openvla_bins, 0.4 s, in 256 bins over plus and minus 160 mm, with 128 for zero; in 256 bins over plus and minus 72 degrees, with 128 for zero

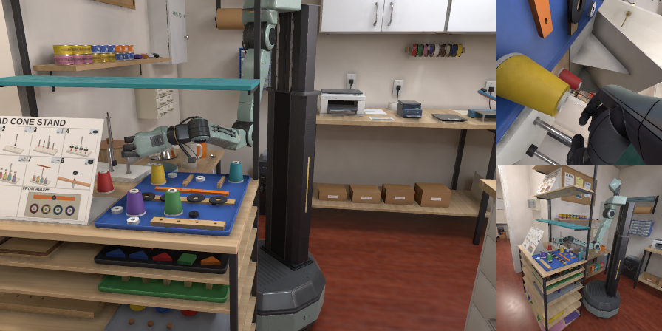R -410 -55 1318, -74 5 67, -63 27 -73, 9, tips 22 37 128, 24 77 130, 8 52 89, -13 49 79. Base. Camera 1327, 0 -95 -31

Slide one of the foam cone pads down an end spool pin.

127 141 126 109 149 129 9 128 129 128 129 123 128 128 128 128 128 128 128 128 128 128
